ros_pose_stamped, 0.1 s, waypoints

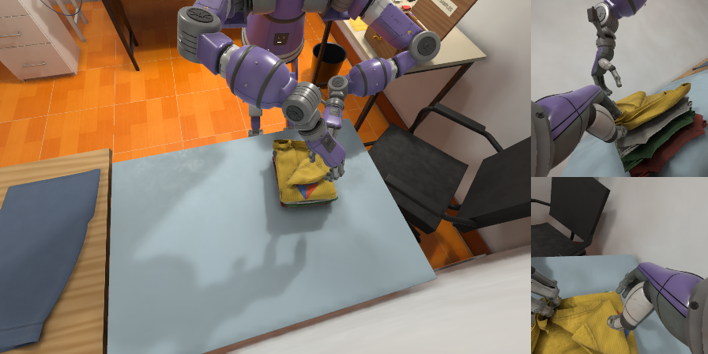R 609 29 166, -8 -1 -100, 66 75 -6, 45, tips 15 17 125, 21 77 125, 4 77 125, -13 77 122. L 491 69 81, 61 -30 -74, -71 20 -67, 3, tips 16 -39 124, 21 -57 126, 4 -57 125, -13 -51 122. Base. Camera 949 -199 758, -47 9 -88, 13 99 4
right_pose: {position: {x: 0.6094, y: 0.0293, z: 0.1658}, orientation: {x: -0.355, y: -0.934, z: 0.021, w: 0.033}}
right_gripper: {position: 0.0449}
right_thumb: {thumb_x: 0.0149, thumb_y: 0.0169, thumb_z: 0.1245}
right_index: {index_x: 0.0212, index_y: 0.0768, index_z: 0.1253}
right_middle: {middle_x: 0.0039, middle_y: 0.0767, middle_z: 0.1254}
right_ring: {ring_x: -0.0130, ring_y: 0.0774, ring_z: 0.1220}
left_pose: {position: {x: 0.4911, y: 0.0687, z: 0.0811}, orientation: {x: -0.544, y: 0.756, z: -0.321, w: 0.171}}
left_gripper: {position: 0.0029}
left_thumb: {thumb_x: 0.0157, thumb_y: -0.0394, thumb_z: 0.1239}
left_index: {index_x: 0.0209, index_y: -0.0573, index_z: 0.1256}
left_middle: {middle_x: 0.0040, middle_y: -0.0572, middle_z: 0.1249}
left_ring: {ring_x: -0.0125, ring_y: -0.0507, ring_z: 0.1217}
base: {forward: 0.0000, left: 0.0000, turn_left: 0.000}

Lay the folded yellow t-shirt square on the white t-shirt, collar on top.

right_pose: {position: {x: 0.6193, y: 0.0398, z: 0.1542}, orientation: {x: -0.360, y: -0.931, z: 0.047, w: 0.039}}
right_gripper: {position: 0.0445}
right_thumb: {thumb_x: 0.0146, thumb_y: 0.0175, thumb_z: 0.1245}
right_index: {index_x: 0.0211, index_y: 0.0761, index_z: 0.1253}
right_middle: {middle_x: 0.0039, middle_y: 0.0768, middle_z: 0.1254}
right_ring: {ring_x: -0.0129, ring_y: 0.0768, ring_z: 0.1220}
left_pose: {position: {x: 0.4911, y: 0.0685, z: 0.0812}, orientation: {x: -0.545, y: 0.758, z: -0.317, w: 0.170}}
left_gripper: {position: 0.0000}
left_thumb: {thumb_x: 0.0157, thumb_y: -0.0451, thumb_z: 0.1221}
left_index: {index_x: 0.0206, index_y: -0.0525, index_z: 0.1234}
left_middle: {middle_x: 0.0041, middle_y: -0.0552, middle_z: 0.1241}
left_ring: {ring_x: -0.0125, ring_y: -0.0506, ring_z: 0.1217}
base: {forward: -0.0001, left: 0.0003, turn_left: 0.000}
